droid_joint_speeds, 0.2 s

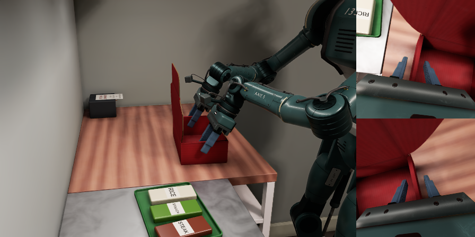R joints 39 25 -49 93 23 -81 43, 557 -140 56, 49 0 -87, 4 -100 2, 43. L joints 55 26 -75 96 30 -81 72, 534 89 62, 51 4 -86, 8 -100 0, 43. Torso joints 491. Base. Camera 655 1067 508, -4 -94 -34, -100 4 0

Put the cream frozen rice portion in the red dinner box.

[0.18, 0.17, 0.23, 0.40, 0.33, -0.24, -0.23, 0.60, 0.16, 0.30, 0.24, 0.51, 0.27, -0.37, -0.09, 0.40, 0.000, 0.000, 0.000, 0.00]
